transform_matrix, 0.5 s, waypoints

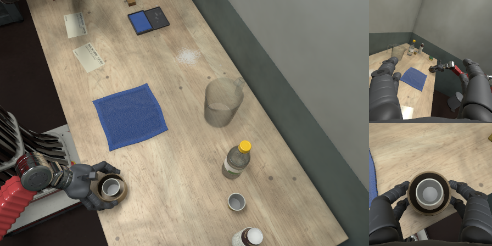R 410 -476 36, 58 -25 -78, -41 -91 -1, 75, tips 19 -48 147, 18 43 146, -18 43 146, -18 -47 147. L 528 77 375, 11 -99 -11, -89 -14 43, 126, tips 18 74 147, 18 -74 147, -18 -74 147, -18 74 147. Camera 488 -751 924, 22 39 -90, 90 -43 4
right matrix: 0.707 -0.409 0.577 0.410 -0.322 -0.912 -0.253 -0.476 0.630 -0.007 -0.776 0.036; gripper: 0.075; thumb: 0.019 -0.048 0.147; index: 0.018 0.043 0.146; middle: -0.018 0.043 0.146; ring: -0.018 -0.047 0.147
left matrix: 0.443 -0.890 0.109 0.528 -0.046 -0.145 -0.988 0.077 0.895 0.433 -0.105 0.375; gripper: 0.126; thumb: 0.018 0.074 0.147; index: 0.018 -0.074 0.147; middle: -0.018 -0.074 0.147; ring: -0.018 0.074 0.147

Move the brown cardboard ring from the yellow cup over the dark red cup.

right matrix: 0.706 -0.409 0.578 0.409 -0.322 -0.912 -0.252 -0.476 0.630 -0.008 -0.776 0.035; gripper: 0.083; thumb: 0.019 -0.053 0.147; index: 0.018 0.048 0.146; middle: -0.018 0.048 0.146; ring: -0.018 -0.052 0.147
left matrix: 0.443 -0.890 0.109 0.528 -0.046 -0.144 -0.988 0.077 0.895 0.433 -0.105 0.375
